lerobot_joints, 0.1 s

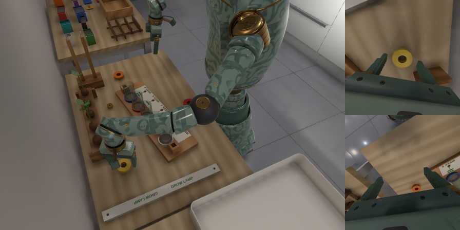R joints 104 42 -105 129 104 -92 112, 402 -143 141, 14 2 -99, -8 100 1, 110. L joints 71 50 -67 59 104 -97 -67, 565 461 37, 0 0 -100, 98 -21 0, 80. Torso joints 279. Base. Camera 422 918 821, -7 -65 -76, -99 12 -1
{"right_j1.pos": 104.0, "right_j2.pos": 41.5, "right_j3.pos": -105.1, "right_j4.pos": 129.2, "right_j5.pos": 103.9, "right_j6.pos": -92.2, "right_j7.pos": 112.3, "right_grip.pos": 100, "left_j1.pos": 70.8, "left_j2.pos": 49.9, "left_j3.pos": -66.5, "left_j4.pos": 58.6, "left_j5.pos": 103.7, "left_j6.pos": -97.2, "left_j7.pos": -66.5, "left_grip.pos": 73, "t1.pos": 278.5, "forward.pos": 0.0, "left.pos": 0.0, "turn_left.pos": 0.0}

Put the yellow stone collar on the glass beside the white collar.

{"right_j1.pos": 104.0, "right_j2.pos": 41.5, "right_j3.pos": -105.1, "right_j4.pos": 129.2, "right_j5.pos": 104.0, "right_j6.pos": -92.2, "right_j7.pos": 112.3, "right_grip.pos": 100, "left_j1.pos": 69.3, "left_j2.pos": 48.9, "left_j3.pos": -66.4, "left_j4.pos": 56.8, "left_j5.pos": 102.1, "left_j6.pos": -94.7, "left_j7.pos": -68.4, "left_grip.pos": 73, "t1.pos": 278.5, "forward.pos": 0.0, "left.pos": 0.0, "turn_left.pos": 0.0}
